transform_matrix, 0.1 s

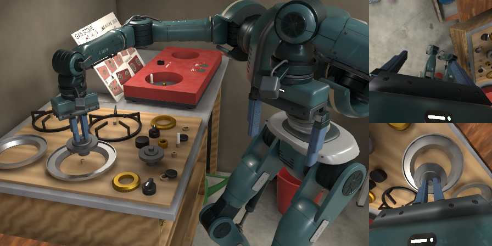R 575 -208 99, 0 0 -100, 98 20 0, 14. L 316 273 268, 0 0 -100, 22 -98 0, 110. Base. Camera 699 643 586, -41 -78 -48, -89 46 0
right matrix: -0.200 0.980 0.001 0.575 0.980 0.200 -0.003 -0.208 -0.003 0.000 -1.000 0.099; gripper: 0.014
left matrix: 0.976 0.216 -0.001 0.316 0.216 -0.976 -0.004 0.273 -0.002 0.003 -1.000 0.268; gripper: 0.110
base: 0.000 0.000 0.000

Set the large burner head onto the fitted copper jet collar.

right matrix: -0.200 0.980 -0.001 0.542 0.980 0.200 -0.001 -0.237 0.000 -0.002 -1.000 0.126; gripper: 0.000
left matrix: 0.976 0.216 0.000 0.315 0.216 -0.976 -0.003 0.272 -0.001 0.003 -1.000 0.269
